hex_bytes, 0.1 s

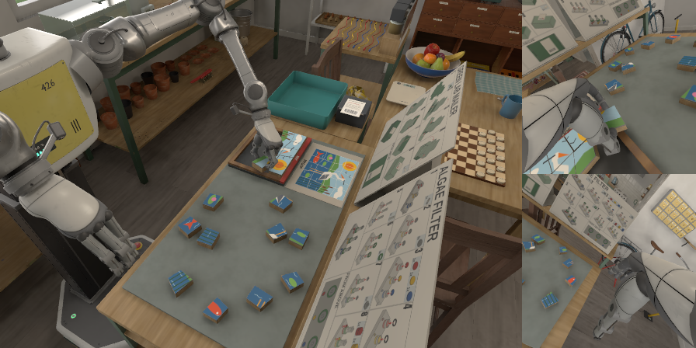R -271 492 322, 0 100 0, 89 0 -46, 104, tips 9 -10 133, 25 112 135, 7 113 135, -11 113 131. L 10 760 817, -19 97 -17, -67 0 74, 24, tips 15 -23 122, 17 -77 123, 7 -49 68, -11 -46 60. Base. Camera 835, 1 70 71, 100 -1 0

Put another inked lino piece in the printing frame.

8008008008008008000008008008008008008008008008008008008007B98287F48317F973BEAF800800800800800800800800800800800800800800800
